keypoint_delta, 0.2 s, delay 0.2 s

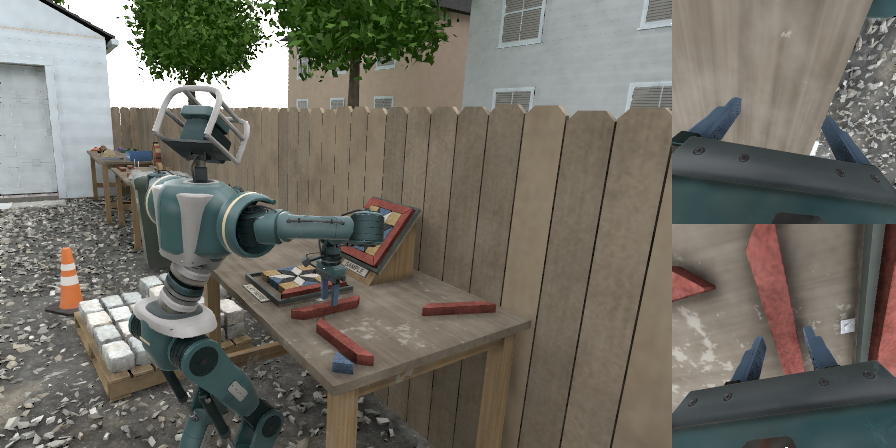R -1 574 1377, -1 100 0, -53 0 85, 52. L -397 521 1803, 0 100 -1, -87 0 -49, 110. Base. Camera 623, 1 23 97, 100 -3 0

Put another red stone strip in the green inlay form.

R500511500500500500500500500 L500500500 B500500500
